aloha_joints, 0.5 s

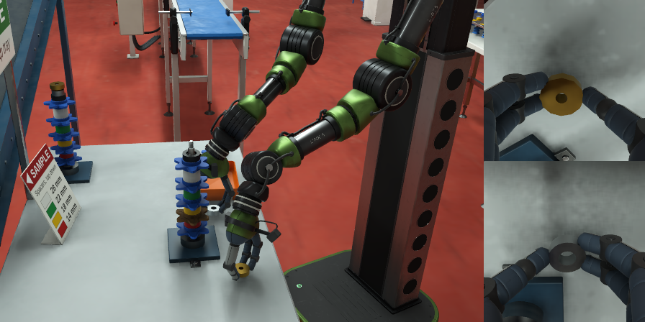R joints -27 17 57 -32 -42 -117, 570 3 32, 4 13 -99, -97 26 0, 25, tips 0 -21 145, 12 20 146, -12 21 146. L joints 1 20 52 -29 -40 -134, 625 264 34, 0 0 -100, 87 50 0, 30, tips 0 24 144, 12 -23 146, -12 -25 146. Torso joints 754. Base. Camera 1108 1103 809, -44 -77 -46, -88 48 3
[0.015, 0.355, 0.911, -0.510, -0.696, -2.336, 0.24, 0.000, 0.024, 0.144, 0.012, -0.023, 0.146, -0.012, -0.025, 0.146, -0.480, 0.293, 0.991, -0.565, -0.739, -2.035, 0.19, 0.000, -0.021, 0.145, 0.012, 0.020, 0.146, -0.012, 0.021, 0.146, 0.754, 0.000, 0.000, 0.000]

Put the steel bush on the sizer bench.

[0.014, 0.345, 0.948, -0.495, -0.719, -2.355, 0.13, 0.000, 0.009, 0.140, 0.012, -0.013, 0.143, -0.012, -0.013, 0.143, -0.480, 0.282, 1.027, -0.550, -0.760, -2.055, 0.08, 0.000, -0.007, 0.140, 0.012, 0.008, 0.142, -0.012, 0.009, 0.142, 0.740, 0.000, 0.000, 0.000]
